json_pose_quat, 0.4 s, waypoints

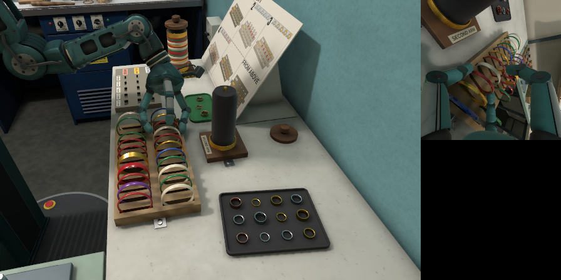R 485 -108 883, 3 -82 -57, -74 -40 54, 70, tips 0 -46 153, 35 20 152, -37 22 152. Base. Camera 536 -700 1325, 7 76 -64, 100 -8 1
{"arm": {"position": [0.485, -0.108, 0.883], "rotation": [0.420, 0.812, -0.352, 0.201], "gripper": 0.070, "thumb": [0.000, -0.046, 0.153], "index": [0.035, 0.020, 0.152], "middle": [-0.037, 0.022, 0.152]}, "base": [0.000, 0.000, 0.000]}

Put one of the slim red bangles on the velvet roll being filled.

{"arm": {"position": [0.485, -0.110, 0.911], "rotation": [0.416, 0.813, -0.353, 0.201], "gripper": 0.051, "thumb": [0.000, -0.037, 0.151], "index": [0.030, 0.018, 0.151], "middle": [-0.027, 0.016, 0.151]}}
